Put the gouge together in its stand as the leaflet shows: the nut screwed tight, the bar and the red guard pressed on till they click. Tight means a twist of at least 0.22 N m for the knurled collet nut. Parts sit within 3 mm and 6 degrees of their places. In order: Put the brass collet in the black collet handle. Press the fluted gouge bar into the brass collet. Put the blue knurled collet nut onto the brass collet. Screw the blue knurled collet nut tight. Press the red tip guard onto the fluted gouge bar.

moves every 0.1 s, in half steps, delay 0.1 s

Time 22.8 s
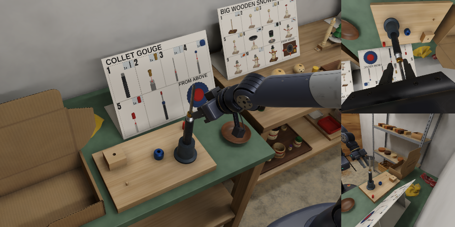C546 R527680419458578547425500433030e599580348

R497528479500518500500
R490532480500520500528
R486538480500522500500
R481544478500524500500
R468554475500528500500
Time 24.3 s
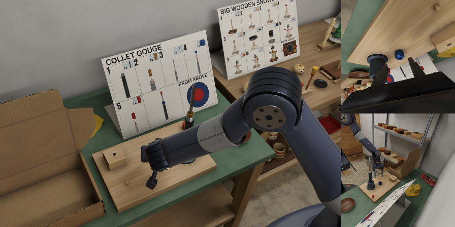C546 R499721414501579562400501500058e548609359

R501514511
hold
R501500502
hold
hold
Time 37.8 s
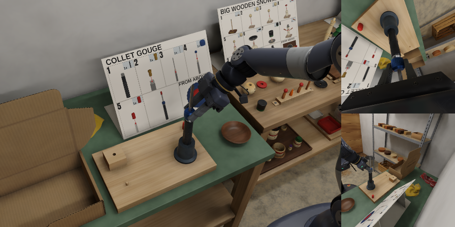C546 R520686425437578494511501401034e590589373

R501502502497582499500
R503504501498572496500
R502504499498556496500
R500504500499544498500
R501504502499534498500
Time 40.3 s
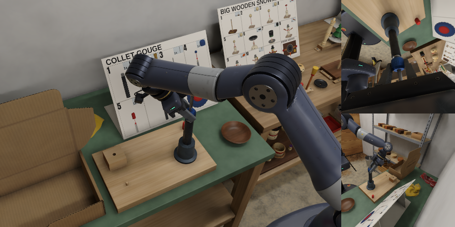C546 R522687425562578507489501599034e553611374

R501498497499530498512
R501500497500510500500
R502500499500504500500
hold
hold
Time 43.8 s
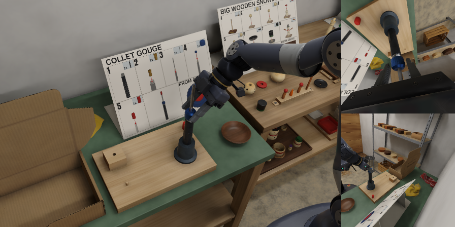C546 R520686424444578472546501411046e588591377

R508498494498396501500
R506498495498396501500
R506500495500400500500
R506500495500408500500
R505498497500426500500
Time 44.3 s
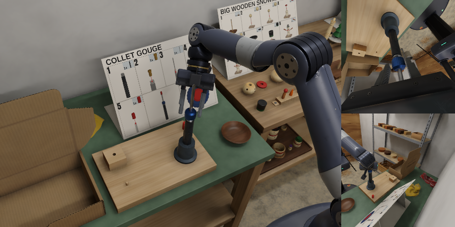C546 R521687424491578438599501487046e573610393

R504498498500454500500
R504498498500480500485
R504498498498492501500
hold
R501500497500500500500
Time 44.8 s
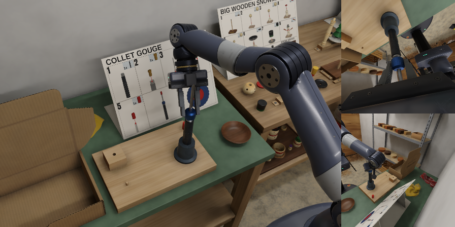C546 R521686424510578438598501517034e565618395

hold
R502500499500502500496
hold
hold
R501500497500518500500
R501500497500542500500
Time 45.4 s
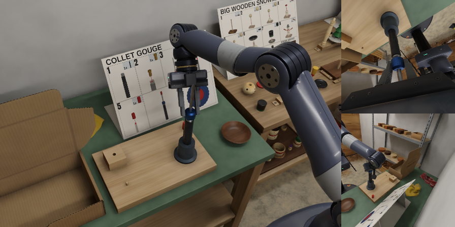C546 R521686424510578438599501517034e565618395

R498500496503568501500
R496500497502586499500
R497500499500592500500
R496500500500594500500
R496500500500596500500
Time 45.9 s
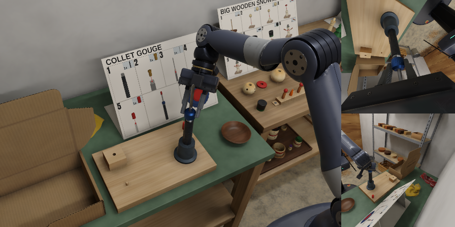C546 R521687424476578442593501463034e578605391

R496500500499594498500
R496500502499594498500
R498500501500594500500
R498500501500594500500
R501502502499590498500
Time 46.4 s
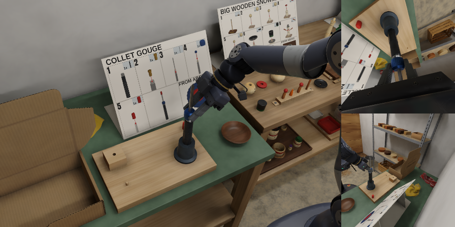C546 R520686425438578489519501402034e590589373

R501502502497582499500
R503504501497572499500
R502504499499558498500
R500504500499544498500
R500504500499534498500
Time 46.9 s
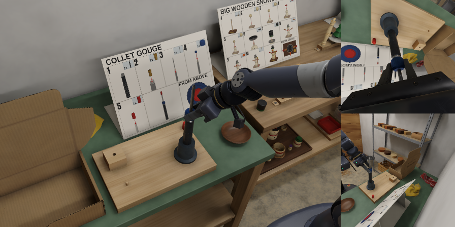C546 R521686425446577533449501414034e593583359

R501504502499528498500
R501504502499526498500
R503504501498524496500
R503504501498526496500
R504504503499530498500
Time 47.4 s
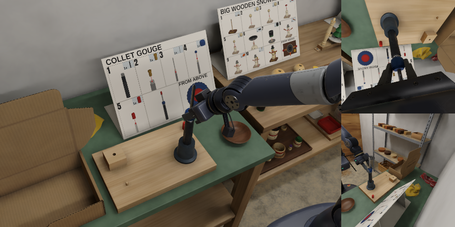C546 R520686425457577546428500431034e591583356

R504504503501536497500
R504504503501544497500
R504504505501562497500
R504502505501580497500
R506502504501590497500
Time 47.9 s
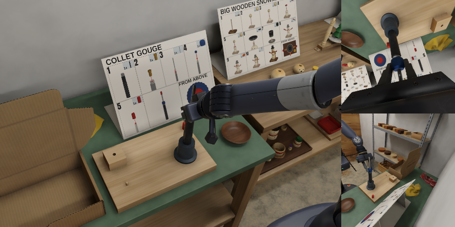C546 R521686425478578558407500464034e586584355

R506502504501594497500
R505502502501594497500
R506500499501596497500
R505500497502594499500
R505500497500596500500
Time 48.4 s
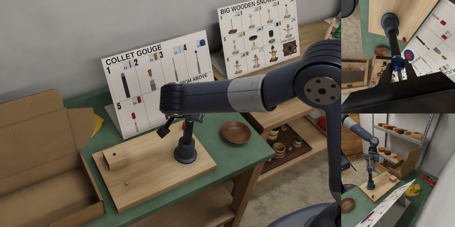C546 R522686425531578554413500549034e567594360

R504500498499594498500
R503500496499594498500
R503500496499590498500
R503498496499580498500
R501498497499556498500
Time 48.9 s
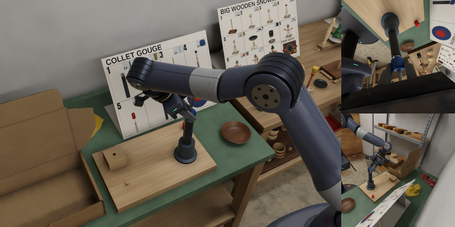C546 R522687425562578511482501598034e553611375

R501498497500530500511
R501498497500512500500
R502498499
hold
hold
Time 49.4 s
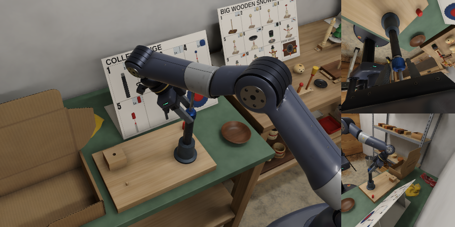C546 R522687424562578493510501599045e551617380

R504498498500486500500
R503498501500468500500
R503498501501444502500
R504500503501420502500
R504498503501406502500
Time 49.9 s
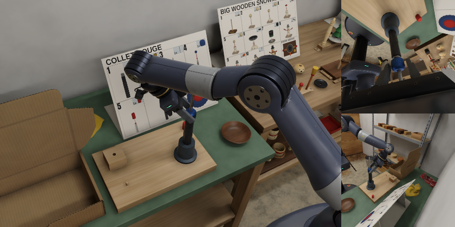C546 R522687425562578507487501599045e552613376

R502498504500404500500
R500498504500402500500
R499498503501402502500
R498498501499404503500
R498498501498402501500
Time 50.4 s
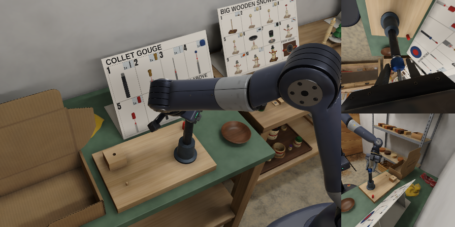C546 R522687426533578554414501551045e566595361

R496500502498402501500
R496500500498400501500
R497500499499416503500
R499500498499430503500
R498500496498442501500
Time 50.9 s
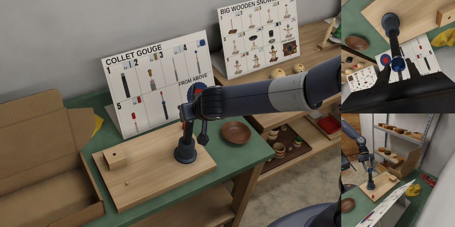C546 R521687426479578559406501465045e585584355

R499498498500454500500
R499500498500466500500
R499500498498470501500
R499498498498474501500
R499498498500474500500
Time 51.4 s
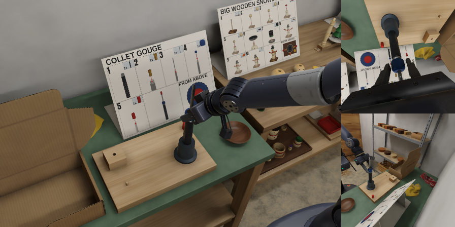C546 R520687425457578545428501431045e591583356

R498498496500474500500
R498498496501472502500
R499498498501466502500
R499498498499458503500
R498498496499442503500
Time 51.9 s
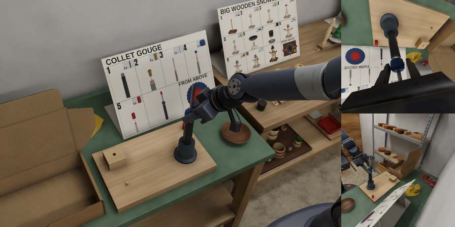C546 R520687425447578534447501415045e592583359

R498496496501424502500
R498496496501412502500
R500498496501406502500
R504498494501400502500
R506498495501400502500
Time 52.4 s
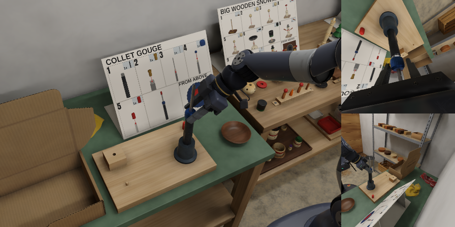C546 R520687424438578491515501401045e590589372

R506500495500402500500
R505500496500402500500
R505498496500402500500
R506498495498404501500
R506498495498408501500
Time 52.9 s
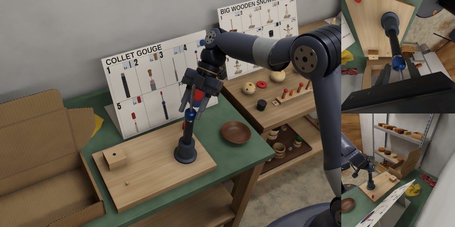C546 R520687424470578445588501453045e578604390

R505498497500420500500
R505498497500440500500
R504500498500466500500
R504498498500488500486
R504498498500496500500
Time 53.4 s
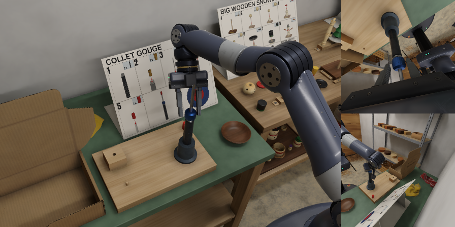C546 R521687424509578438599501515045e566617395

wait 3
R501500497500500500496
hold
hold
R501500497500520500500
R501500497500542500500
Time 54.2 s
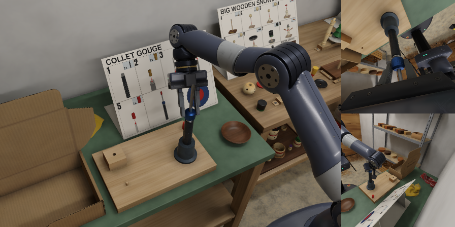C546 R521687423511578438598500517034e565618395

R499500498500566500500
R497500499500586500500
R497500499500594500500
R497500499500596500500
R496500500500594500500
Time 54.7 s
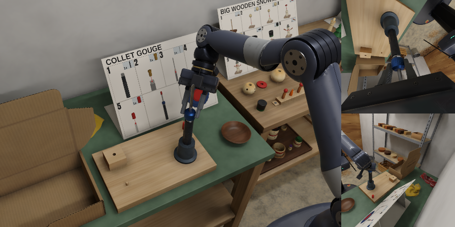C546 R521687424471578444589501454034e578605391

R496500502499594498500
R496500502499596498500
R498500501499596498500
R498500501499594498500
R499502503499592498500
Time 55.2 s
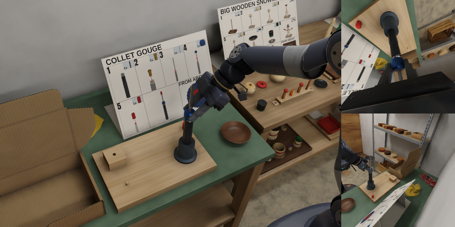C546 R520687424439578483528501404034e590589373

R501502502499582498500
R503504501497572499500
R503504501497556499500
R502504499499542498500
R500504500499534498500
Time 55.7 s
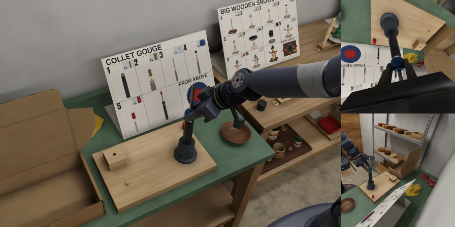C546 R521687425446578533449501414034e593583359

R500504500499528498500
R501504502499526498500
R501504502499524498500
R501504502499526498500
R504504503499528498500
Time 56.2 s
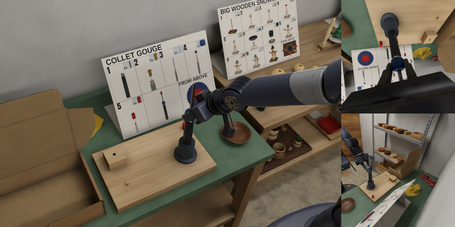C546 R520686425457577546428501431034e591583356

R504504503499536498500
R504504503501546497500
R504502505501562497500
R504502505501580497500
R504502505501588497500
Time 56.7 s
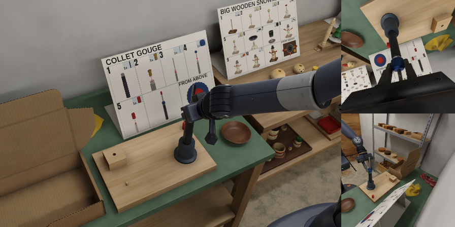C546 R521687425478578559406500465034e585584355

R506500504502594499500
R507500501502596499500
R506500499501596497500
R506500499499596498500
R504500498500596500500
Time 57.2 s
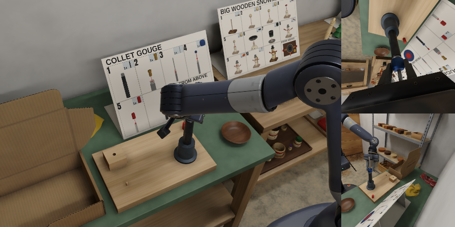C546 R522687425530578555412500548034e566594360

R504500498501598497500
R503498496501596497500
R503498496500586500500
R503498496500578500500
R501498497499556498500
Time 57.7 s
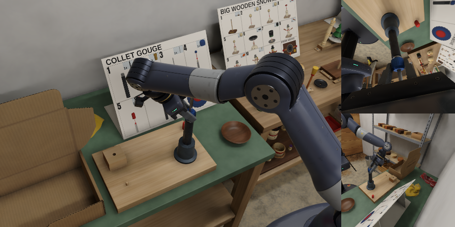C546 R522687425561578511481501598034e553611374

R501498497499532498512
R501498497500512500500
hold
hold
hold
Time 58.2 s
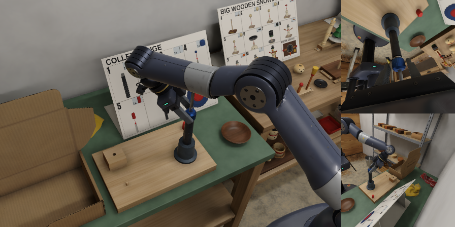C546 R522687424562578493510501600046e551617380

R504498500500488500500
R504498500500468500500
R503498501501442502500
R502498504501422502500
R502498504500406500500
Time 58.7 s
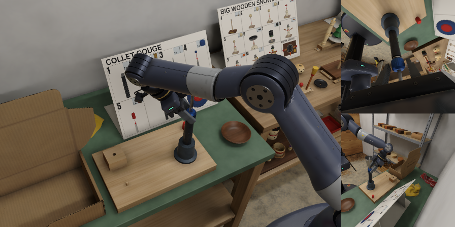C546 R522687425561578513478501598046e552613376

R502498504500404500500
R502498504501402502500
R499498503501402502500
R498498501498402501500
R498500501498402501500
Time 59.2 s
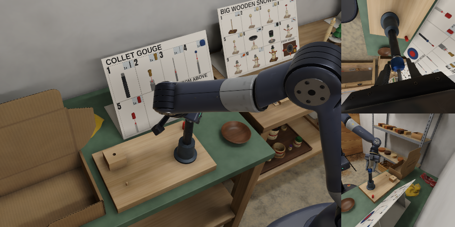C546 R522687426527578557409501542046e565595361

R499500503499402503500
R496500500499402503500
R497500499498416501500
R498500496498430501500
R496500497498442501500
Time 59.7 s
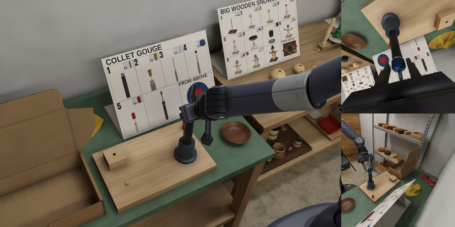C546 R521687426475578557409501458046e585584355

R499498498498456501500
R499500498500466500500
R499498498501470502500
R499500498500472500500
R499498498500476500500
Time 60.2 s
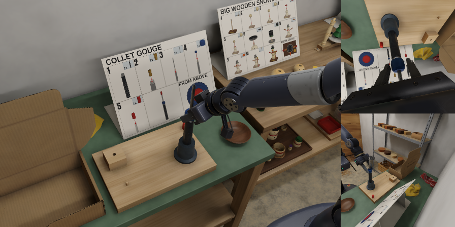C546 R520687425456578545429501429046e591583356

R498498496498474501500
R498498496499472503500
R499498498501466502500
R499498498500458500500
R498498496501442502500
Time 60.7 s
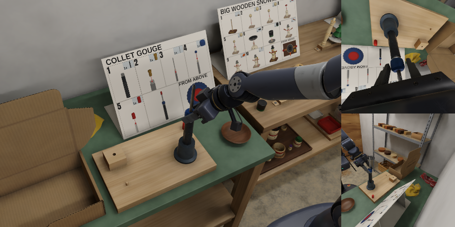C546 R520687425446578531451501413046e592583359

R498496496501424502500
R498496496501412502500
R502498495501404502500
R505498496501402502500
R505498496500402500500
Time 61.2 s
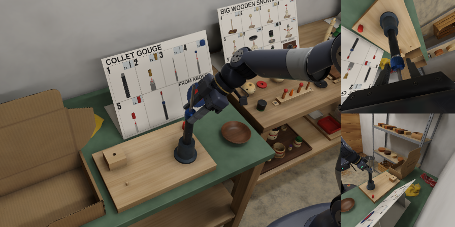C546 R520687424439578486525501403046e590589373

R505500496498400501500
R506500495498400501500
R506498495500402500500
R506498495500402500500
R506498495498408501500
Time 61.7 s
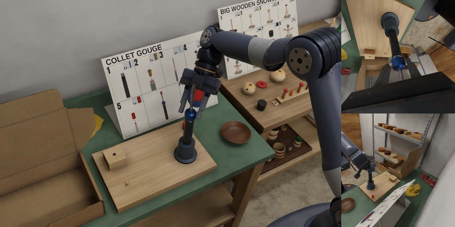C546 R521687424476578443592501462046e578604391

R505498497498418501500
R505498497500440500500
R505498497500468500500
R504498498500488500460
R502498499500496500460
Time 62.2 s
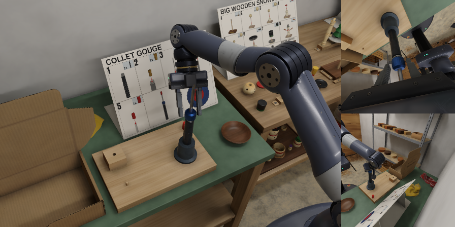C546 R521687423510578438599500516046e566617395

R502500499500500500460
R502500499500500500466
hold
hold
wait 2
R501500497501520502500
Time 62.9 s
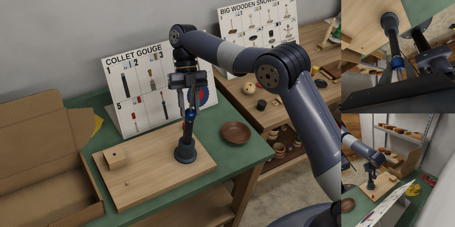C546 R521687424511578438598500517033e565618395

R501500497501542502500
R498500496500566500500
R496500497500584500500
R497500499500594500500
R496500500500596500500
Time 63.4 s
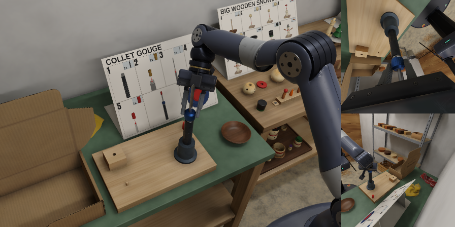C546 R521687424476578442593501463033e574609393

R496500500499594498500
R496502500499592498500
R496502502499594498500
R498502501499594498500
R498504501498596496500
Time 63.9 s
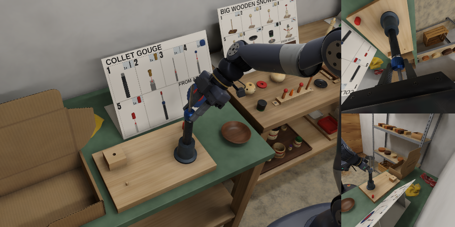C546 R520687425439578483530502404033e588592378

R498504501496592497500
R500504500497578499500
R500506500497570499500
R502506499496558497500
R502508499496544497500
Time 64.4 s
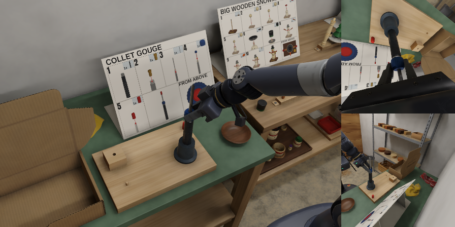C546 R520686425444577530455502411033e593584361

R500508500497536499500
R500508500497528499500
R500508500496526497500
R501508502498524496500
R501508502498524496500
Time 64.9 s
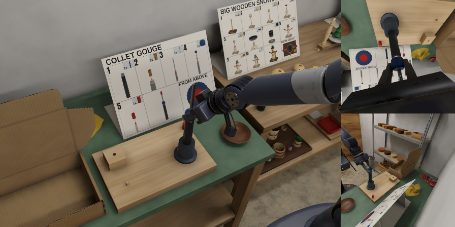C546 R521686425455577545430501428033e592583356

R502508504499526498500
R502506504499526498500
R502506504499522498500
R502506504499518498500
R502506504499516498500
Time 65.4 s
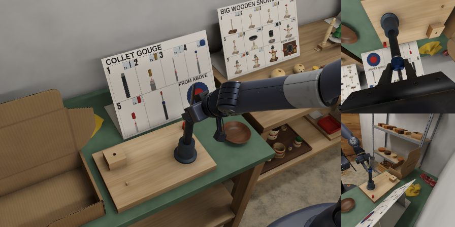C546 R520686425465578553416500445033e589583355

R502506504499514498500
R502506504499516498500
R502506504499520498500
R502506504501524497500
R502504504501528497500
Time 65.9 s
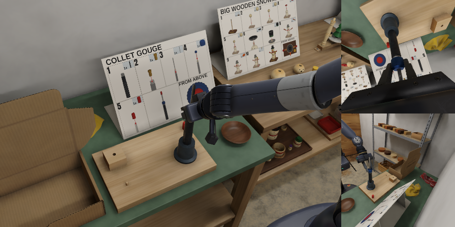C546 R521686425474578558409500460033e587584355

R504504505499530498500
R504504505499530498500
R504504503501530497500
R504504503501544497500
R504504505499570498500
